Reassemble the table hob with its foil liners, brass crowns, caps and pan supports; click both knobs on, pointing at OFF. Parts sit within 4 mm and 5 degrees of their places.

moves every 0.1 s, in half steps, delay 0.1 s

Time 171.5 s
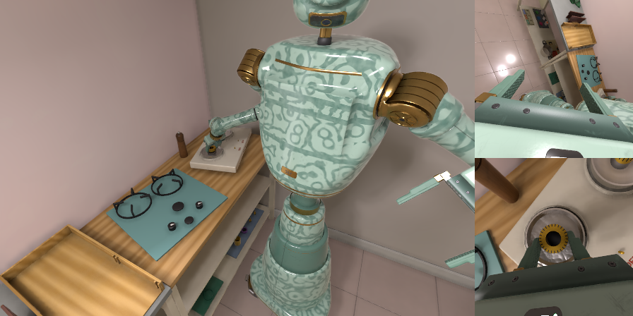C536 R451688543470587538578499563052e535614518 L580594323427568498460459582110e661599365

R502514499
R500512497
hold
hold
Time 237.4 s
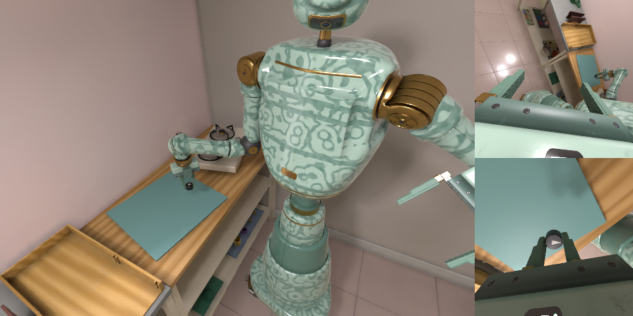C536 R438677455499600500590501544031e505636470 L580594323427568498460459582110e661600365

R550502601502514499500
R550500601502514499500e556492542
R552500600499514498500e554490541
R550500598500514500500e554486546
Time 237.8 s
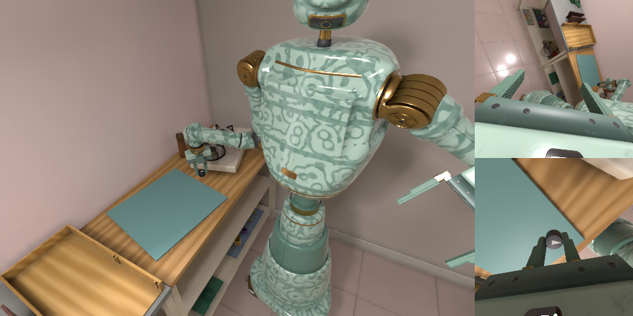C536 R449677478500600500594500534031e518635480 L580594323427568498460459582110e661600365

R549500600502514499500e552482548
R550500598502514499500e550478544
R550502598500514500500e547476541
R550500598500514500500e545476538
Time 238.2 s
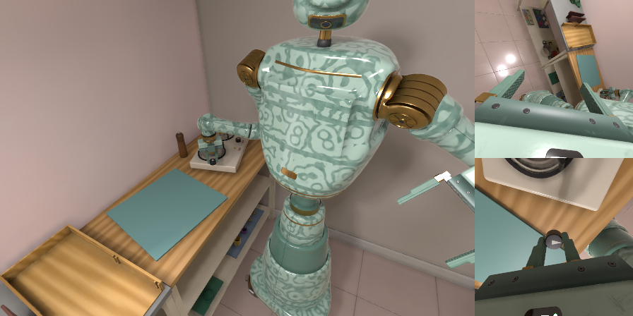C536 R460677499500600500597500524031e530631490 L580594323427568498460459582110e661600365

R549500600502514499500e539474535
R549500600502514499500e535474533
R550500598500514500500e533474530
R550502598500514500500e529476528
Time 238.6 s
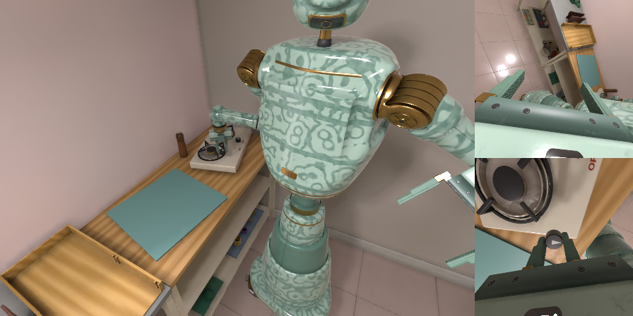C536 R471677521501600500599499514031e539626498 L580594323427568498460459582110e661600365

R549506597500514500500e519478526
R546512590503512500500e512484521
R536526572503508500500e504492515
R525536552e496498508
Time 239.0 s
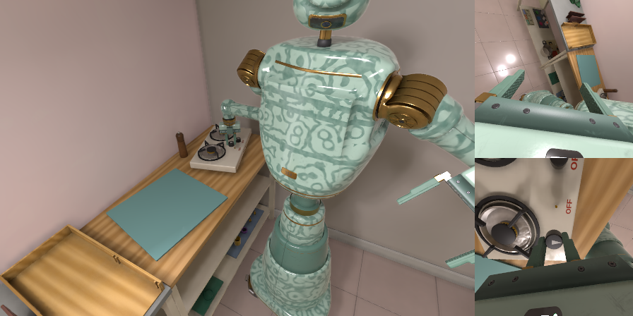C536 R481679542500600500600500504031e543621504 L580594323427568498460459582110e661600365

R516532531502502499500
R509522514500502500500
R504512505
hold
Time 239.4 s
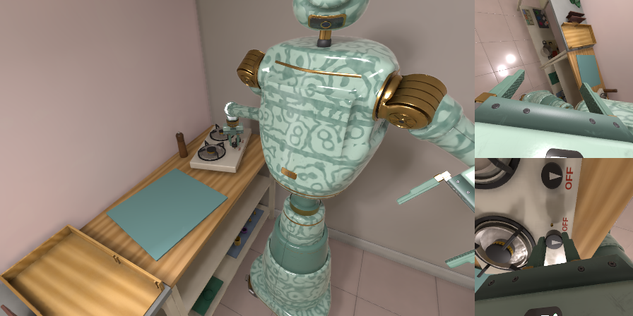C536 R484685548500600500600500502031e542621506 L580594323427568498460459582110e661600365

hold
hold
hold
R498502510
R497504521
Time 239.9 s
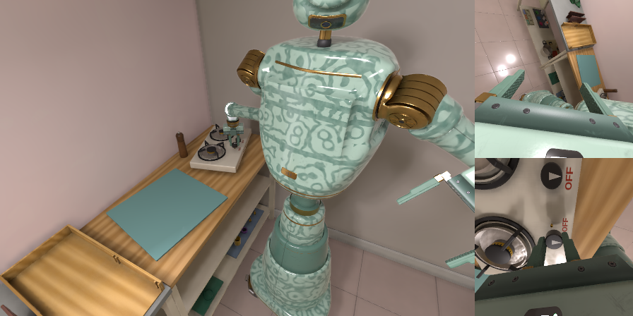C536 R484686548500600500600500502031e542621505 L580594323427568498460459582110e661600365

R497512521500498500500
R499522514
R501522507
R500516503
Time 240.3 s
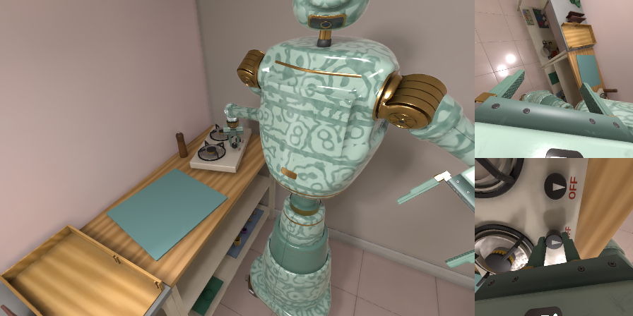C536 R484689552501600500600499503031e540621508 L580594323427568498460459582110e661600365

R499514498
R499514498
hold
R499502498
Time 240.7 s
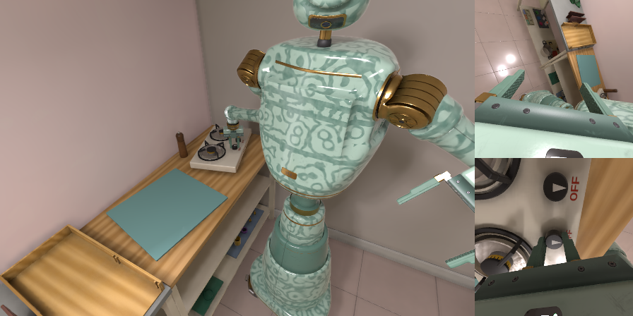C536 R484692552501600500600499503031e539621507 L580594323427568498460459582110e661600365

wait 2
R499508498
R499514498
R499520498
R499526498
R499528498
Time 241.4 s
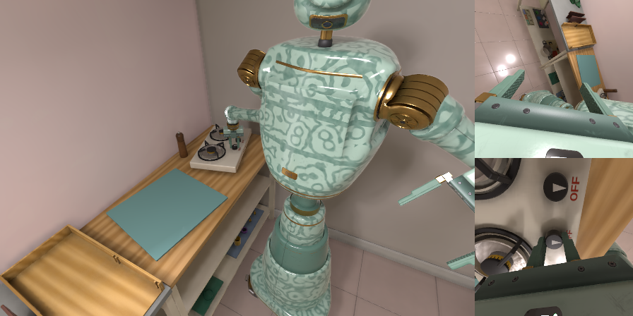C536 R484692552501600501600499503031e538621508 L580594322427568498460459582110e661600365

R499532498e490512488
R499534498
hold
hold
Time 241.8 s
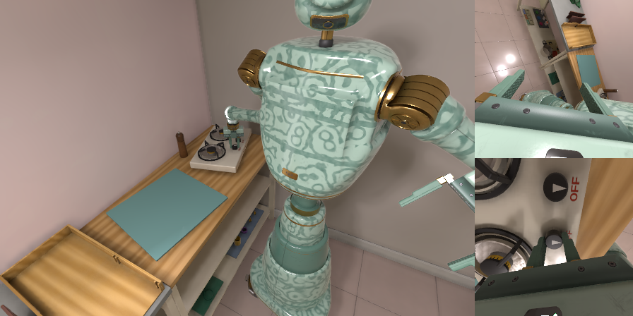C536 R484692552500600501600499504031e537622507 L580594322426568499460458582110e661600365

R499524498
R499514498
R499504498
R499496498
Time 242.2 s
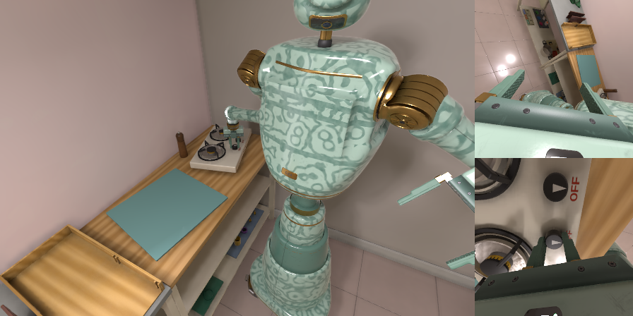C536 R484692552501600501600499504031e538622507 L580594322427568498460459582110e661600365

R499494498
hold
hold
R499494498498500501514
hold
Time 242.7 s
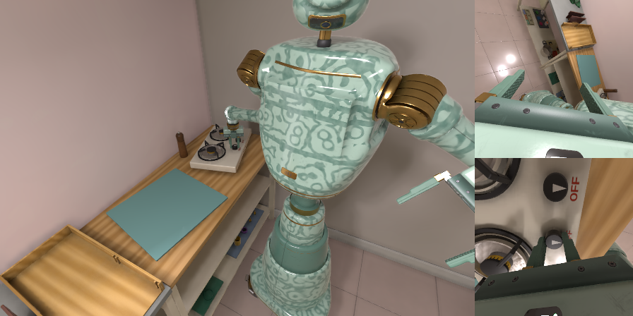C536 R484692552501600501600499504031e539622507 L580593323427568498460459582110e661600364

hold
R500500500
hold
hold
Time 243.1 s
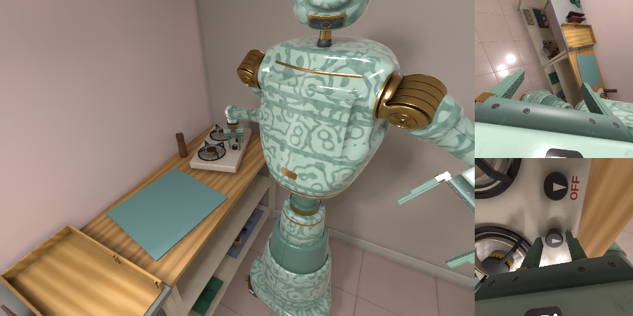C536 R484691552500600500600500504045e539622507 L580594323427568498460459582110e661600365

hold
R500488500
R500472500
R500450500502500499500
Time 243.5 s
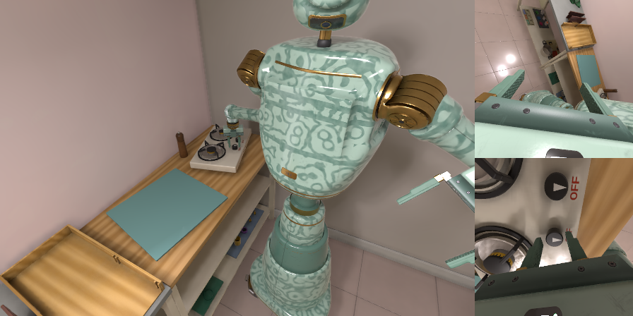C536 R484690552500600500600500504045e539621507 L580594323427568498460459582110e661600365

R500430500503500500500e521486506
R501412502511500504500e530484501
R501404502519500507540e539480497
R500406500524500506540e539480497
